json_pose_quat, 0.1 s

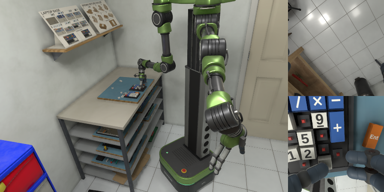R 167 -484 42, -9 -9 -99, -74 -67 13, 22, tips 0 -18 124, 12 21 131, -12 21 131. L 469 763 332, -1 -1 -100, -100 0 1, 126, tips 0 75 145, 12 -74 147, -12 -74 147. Base. Camera 932 1068 906, -38 -78 -49, -87 49 -10
{"right": {"position": [0.167, -0.484, 0.042], "rotation": [0.060, 0.912, -0.405, -0.025], "gripper": 0.022, "thumb": [0.000, -0.018, 0.124], "index": [0.012, 0.021, 0.131], "middle": [-0.012, 0.021, 0.131]}, "left": {"position": [0.469, 0.763, 0.332], "rotation": [0.005, 0.708, -0.707, 0.001], "gripper": 0.126, "thumb": [0.000, 0.075, 0.145], "index": [0.012, -0.074, 0.147], "middle": [-0.012, -0.074, 0.147]}, "base": [0.000, 0.000, 0.000]}

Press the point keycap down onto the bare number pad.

{"right": {"position": [0.163, -0.489, 0.052], "rotation": [0.060, 0.909, -0.413, -0.026], "gripper": 0.024, "thumb": [0.000, -0.022, 0.128], "index": [0.012, 0.019, 0.131], "middle": [-0.012, 0.019, 0.130]}, "left": {"position": [0.469, 0.760, 0.335], "rotation": [0.004, 0.707, -0.707, 0.000]}, "base": [0.000, 0.000, -0.001]}
